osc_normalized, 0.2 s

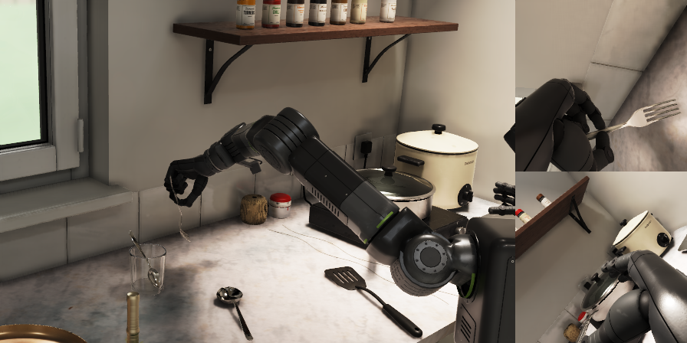R 459 -28 223, 37 93 3, 91 -37 18, 96, tips 15 -12 123, 21 106 124, 4 106 125, -13 107 122, -28 104 102. L 491 704 152, -32 43 -84, -73 -68 -7, 0, tips 18 -35 106, 19 -52 108, 7 -44 67, -10 -42 60, -21 -40 54. Camera -1113 520 740, 96 0 -29, 2 -100 6

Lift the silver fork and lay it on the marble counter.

[0.002, -0.002, -0.001, 0.000, 0.000, 0.000, -1.00, 0.000, 0.000, 0.000, 0.000, 0.000, 0.000, 0.000, 0.000, 0.000, 0.000, 0.000, 0.000, 0.000, 0.000, 0.000, -0.196, 0.108, 0.170, 0.116, 0.153, -0.033, 1.00, 0.001, -0.006, -0.005, 0.005, 0.012, -0.006, 0.000, 0.000, 0.000, 0.000, 0.000, 0.000, 0.000, 0.000, 0.000]
